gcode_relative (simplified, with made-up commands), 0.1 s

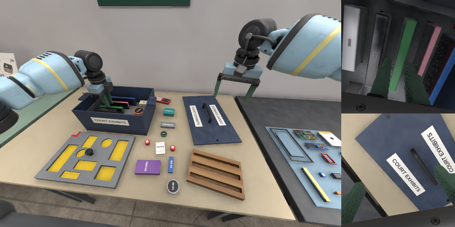R 609 -195 1042, 0 0 -100, 26 97 0, 104. L 632 371 945, 1 0 -100, 100 1 1, 20. Base. Head 6 43. Camera 201 8 1305, 73 7 -68, 10 -100 0

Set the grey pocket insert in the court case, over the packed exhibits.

T2 G91 G1 X-15.1 Y-0.7 Z14.5 A0.0 B0.0 C4.8 S44.5
